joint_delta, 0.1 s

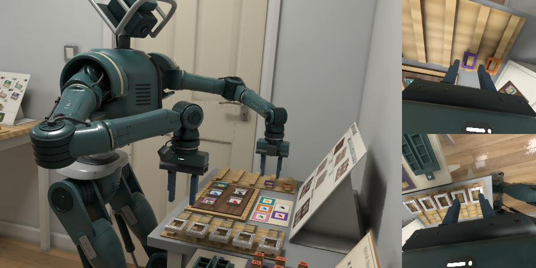R joints 44 68 -45 126 -103 101 -40, 354 -296 910, 0 -1 -100, -100 -1 0, 43. L joints 82 37 -95 86 -96 80 -41, 513 191 851, 0 0 -100, 100 0 0, 43. Torso joints 380. Base. Camera 648 -1158 1282, -28 93 -22, 95 30 6

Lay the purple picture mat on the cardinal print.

L500501499501498499500500
